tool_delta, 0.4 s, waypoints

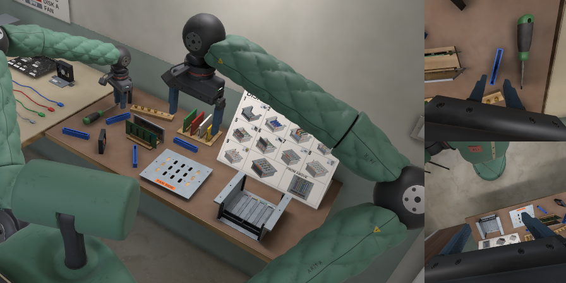R 28 551 785, 0 100 0, -83 0 56, 110. L -258 950 1410, 0 100 0, -64 0 77, 36. Base. Camera 1034, 8 61 79, 99 -13 0

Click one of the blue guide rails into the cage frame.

R500500500500500500500 L510499565500500500500 B500500500
